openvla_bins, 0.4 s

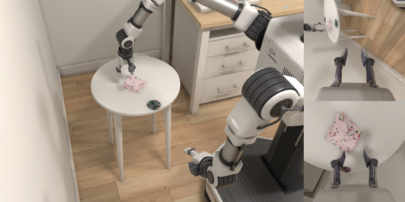R -127 -137 1547, -5 62 79, -93 25 -26, 52. L 137 201 1123, -30 -5 95, 32 94 15, 40. Camera 1662, 0 -72 -70

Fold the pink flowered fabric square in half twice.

121 138 130 114 76 59 124 128 128 128 128 128 128 106
